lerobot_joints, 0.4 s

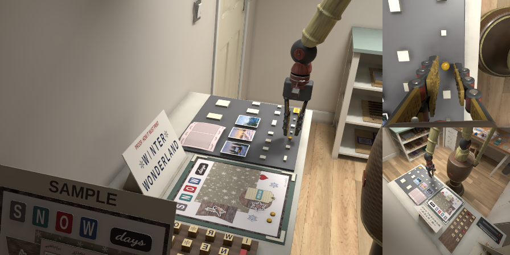R joints 17 8 43 105 0 24 74, 446 -131 55, -1 0 -100, -100 1 1, 23. Torso joints 234. Base. Camera 415 1258 729, 24 -86 -45, -96 -29 4
{"j1.pos": 17.4, "j2.pos": 7.7, "j3.pos": 43.0, "j4.pos": 105.4, "j5.pos": -0.5, "j6.pos": 23.9, "j7.pos": 73.7, "grip.pos": 17, "t1.pos": 233.7, "forward.pos": 0.0, "left.pos": 0.0, "turn_left.pos": 0.0}

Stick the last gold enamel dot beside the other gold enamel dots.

{"j1.pos": 17.4, "j2.pos": 9.5, "j3.pos": 44.0, "j4.pos": 104.4, "j5.pos": -0.6, "j6.pos": 22.2, "j7.pos": 73.8, "grip.pos": 17, "t1.pos": 233.7, "forward.pos": 0.0, "left.pos": -0.2, "turn_left.pos": 0.0}
